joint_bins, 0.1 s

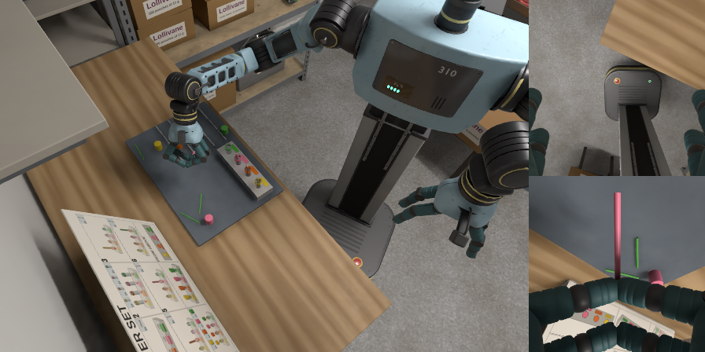R joints -15 42 30 107 -119 85 60, 426 -456 116, 41 19 -89, -40 92 2, 0, tips 19 -5 109, 19 6 109, -19 5 108, -19 -6 108. L joints 102 37 -76 101 -75 109 -22, 433 126 371, 0 0 -100, 0 -100 0, 112, tips 19 66 131, 19 -66 131, -19 -66 131, -19 66 131. Torso joints 783. Base. Camera 830 -38 965, -48 -22 -85, -47 88 4

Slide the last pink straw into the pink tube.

117 102 143 142 146 118 107 0 128 129 127 128 128 128 128 127 127 128 129 127 128 128 128 128 128 128 128 255 128 128 128 128 128 128 128 128 128 128 128 128 128 128 128 128
